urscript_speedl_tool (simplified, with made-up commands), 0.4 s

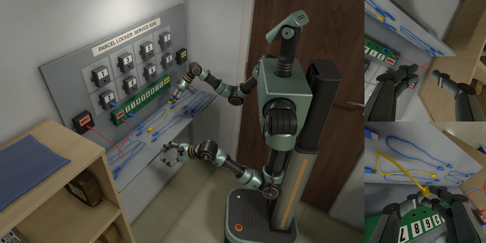R -106 870 1304, -62 75 -23, -1 -30 -95, 0, tips 0 -10 145, 12 14 147, -12 -1 142. L -130 871 846, -86 40 32, -14 41 -90, 26, tips 0 22 145, 12 -22 147, -12 -21 146. Base. Camera 1849, -3 62 78, 100 5 0

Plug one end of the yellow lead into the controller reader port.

right: speedl(in_tool([-0.019, -0.088, -0.052, 0.36, -0.24, 0.54]), a=5)
right: rq_move(255)
right: set_thumb([0.000, 0.000, 0.000])
right: set_index([0.000, 0.000, 0.000])
right: set_middle([0.000, 0.000, 0.000])
left: speedl(in_tool([0.000, 0.000, 0.000, 0.00, 0.00, 0.00]), a=5)
left: rq_move(201)
left: set_thumb([0.000, 0.000, 0.000])
left: set_index([0.000, 0.000, 0.000])
left: set_middle([0.000, 0.000, 0.000])
set_base([0.000, 0.000, 0.000])
